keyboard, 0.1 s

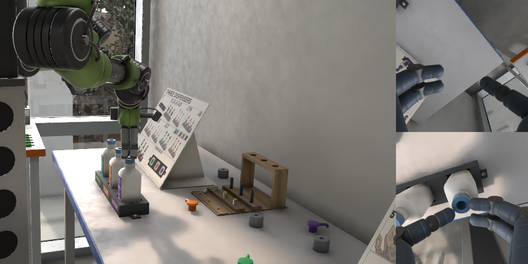R -169 320 1169, 0 100 0, 21 0 -98, 17, tips 0 -17 129, 12 17 131, -12 16 130. L -406 221 1616, 0 100 0, -90 0 43, 45, tips 0 32 130, 12 -31 131, -12 -31 131. Base. Camera 464, 1 20 98, 100 -5 0

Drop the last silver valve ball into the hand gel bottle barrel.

R> r2 L> x1
